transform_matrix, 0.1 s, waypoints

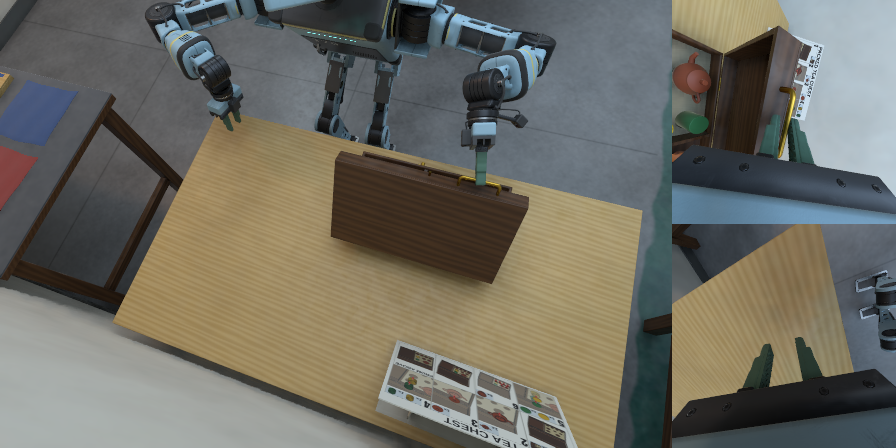R 472 -251 90, 18 0 -98, -97 17 -18, 32. L 584 529 327, 87 25 -42, 44 0 90, 13. Base. Camera 1070 459 1222, -30 -22 -93, -33 94 -11
right matrix: -0.167 -0.970 0.179 0.472 -0.986 0.170 -0.001 -0.251 -0.030 -0.177 -0.984 0.090; gripper: 0.032
left matrix: -0.225 0.436 0.871 0.584 0.968 0.002 0.249 0.529 0.108 0.900 -0.423 0.327; gripper: 0.013
base: 0.000 0.000 0.000

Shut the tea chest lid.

left matrix: -0.265 0.431 0.862 0.553 0.956 0.001 0.294 0.529 0.125 0.902 -0.413 0.307
